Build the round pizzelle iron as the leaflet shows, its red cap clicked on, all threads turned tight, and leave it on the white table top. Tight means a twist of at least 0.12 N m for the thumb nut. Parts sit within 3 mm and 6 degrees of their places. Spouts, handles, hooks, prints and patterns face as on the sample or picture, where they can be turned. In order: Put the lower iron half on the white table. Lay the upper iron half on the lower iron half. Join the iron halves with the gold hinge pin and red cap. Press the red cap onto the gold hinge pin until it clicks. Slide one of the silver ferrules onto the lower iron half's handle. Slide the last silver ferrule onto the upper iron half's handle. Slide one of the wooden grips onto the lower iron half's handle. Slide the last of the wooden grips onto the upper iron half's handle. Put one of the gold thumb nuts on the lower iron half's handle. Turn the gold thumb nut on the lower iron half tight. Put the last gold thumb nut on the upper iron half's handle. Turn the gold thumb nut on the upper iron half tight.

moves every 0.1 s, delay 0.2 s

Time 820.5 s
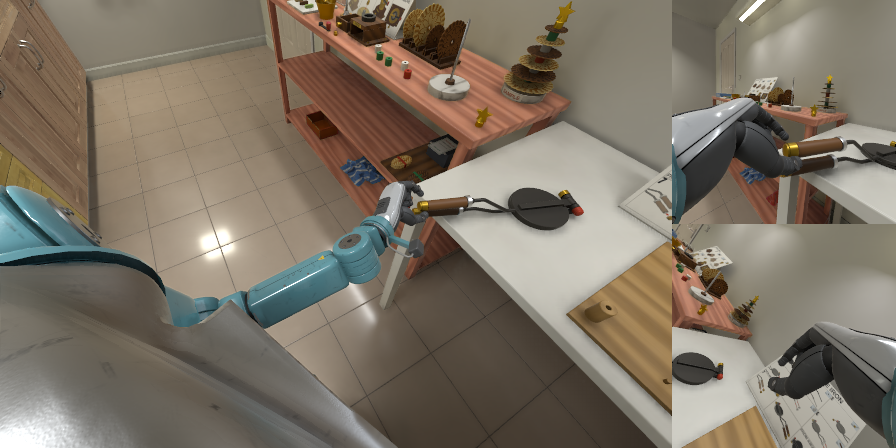C552 R631557303521587545536450579012t515528624i515567626m506544574e603583217 L546613352578553533513537408019t515477624i515430625m506456571e446611283 E538552

L500502505449501494500m500500502
L500502504447500494500
L500503503447500493500
L500502501460500495500
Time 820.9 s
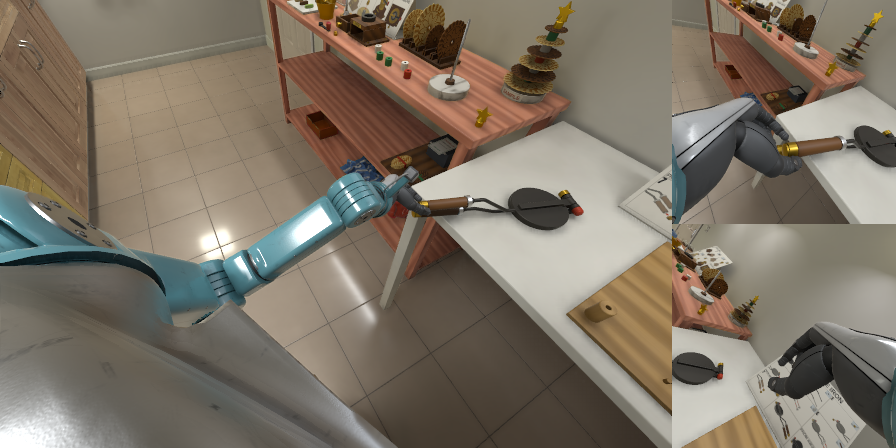C552 R631557303521587545536450579012t515528624i515567626m506544574e603583217 L546613353583555493513468406019t515477624i515429625m506457574e449607297 E538552

L500500500481501497500
hold
hold
L500500500
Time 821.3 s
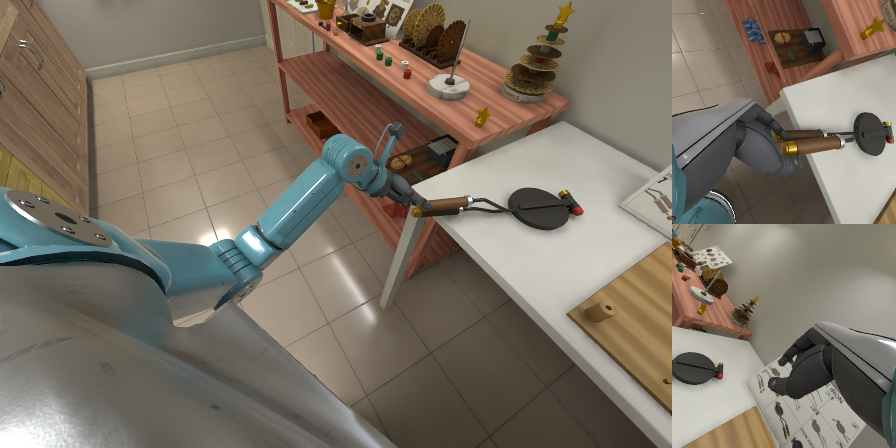C552 R631557303521587545536450579012t515528624i515567626m506544574e603583217 L546613352586540470509429430019t515477624i515429625m506457574e455603304 E538552

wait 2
Lt500497500i500503500
Lt500495500i500505500
hold
Lt500496500i500505500
Lt500496500i500505500
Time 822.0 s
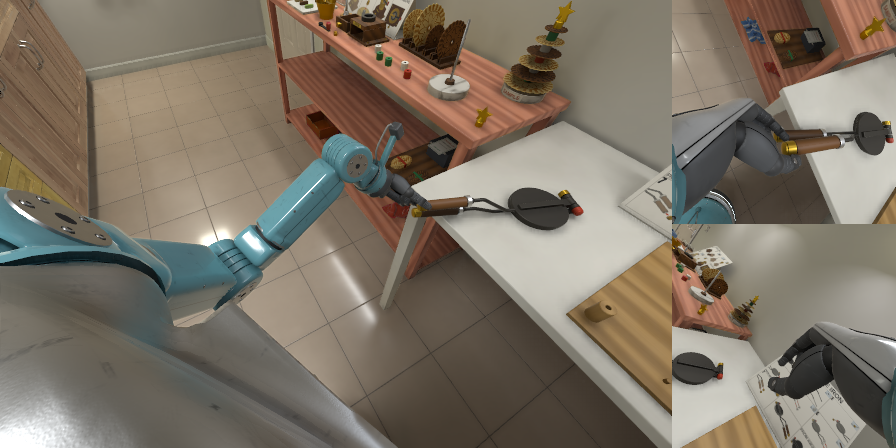C552 R631557303521587545536450579012t515528624i515567626m506544574e603583217 L546613352586541471510429430014t515474624i515433625m506457574e455603304 E538552

Lt499496500i500505500
Lt500499500i500501500
Lt501484495i502516494m500500498
Lt503470487i505530486m500500497
Lt505462481i508537480m500500497
